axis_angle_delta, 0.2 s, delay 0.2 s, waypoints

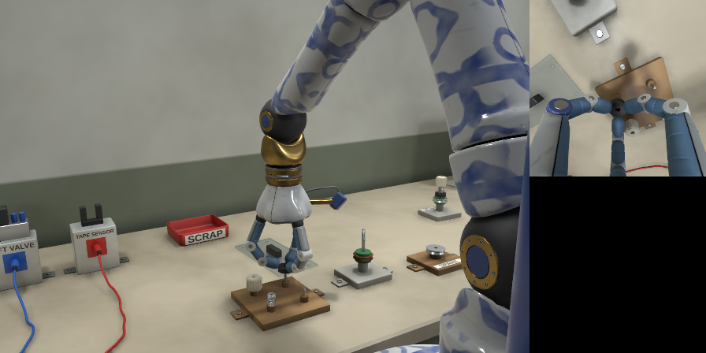R 462 27 47, 1 0 -100, -56 83 0, 19, tips 0 -18 132, 15 9 132, -15 9 132. Base. Camera -187 387 379, 87 -44 -23, -45 -89 -3

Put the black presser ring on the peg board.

position: 0.0 -0.1 -1.5; rotation: 0.58 -0.26 0.77 0.1; gripper: 0.5; thumb: 0.0 0.7 -0.5; index: -1.0 -0.4 -0.6; middle: 0.8 -0.5 -0.5
base: 0.0 0.1 0.0
